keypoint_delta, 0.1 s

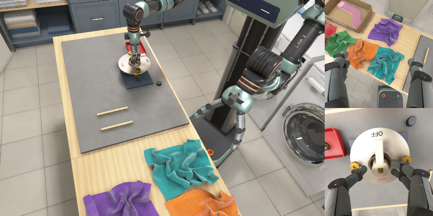R -91 790 986, 0 100 -2, 29 -2 -96, 53, tips 0 -35 146, 12 34 147, -12 35 147. L 207 584 394, -42 82 -40, -69 0 72, 126, tips 0 75 145, 12 -74 147, -12 -74 147. Base. Camera 933, 6 78 62, 100 -7 0

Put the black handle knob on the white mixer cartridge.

R500485500498500504501500495t500500500i500500500m500500500 L500500500 B500500500
